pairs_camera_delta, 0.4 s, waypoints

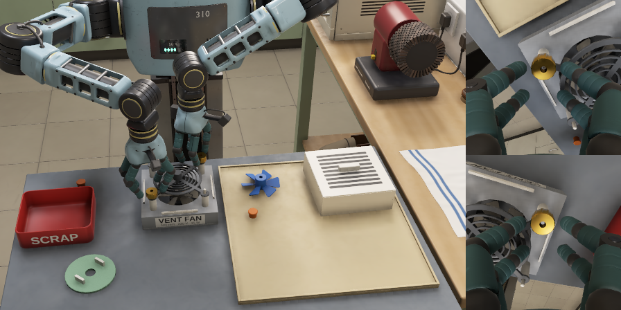R -185 66 1364, -1 79 61, -92 24 -32, 35, tips 19 -26 131, 19 26 131, -19 25 131, -19 -25 131. L -93 -4 1459, -1 79 61, -33 57 -75, 35, tips 18 26 131, 19 -25 131, -19 -25 131, -19 25 131. Base. Camera 977, 0 -79 -61

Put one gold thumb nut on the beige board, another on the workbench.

R: position x=+19 y=+2 z=-2 rotation rx=-0.1 ry=+48.5 rz=+37.1 grip=-1 thumb thumb_x=+0 thumb_y=+0 thumb_z=+0 index index_x=+0 index_y=+0 index_z=+0 middle middle_x=+0 middle_y=+1 middle_z=+0 ring ring_x=+0 ring_y=-1 ring_z=+0 | L: position x=+15 y=-7 z=+9 rotation rx=-0.6 ry=+48.3 rz=+37.1 grip=+1 thumb thumb_x=+0 thumb_y=+0 thumb_z=+0 index index_x=+0 index_y=+0 index_z=+0 middle middle_x=+0 middle_y=+0 middle_z=+0 ring ring_x=+0 ring_y=+1 ring_z=+0 | base forward=+0 left=+0 turn_left=+0.0
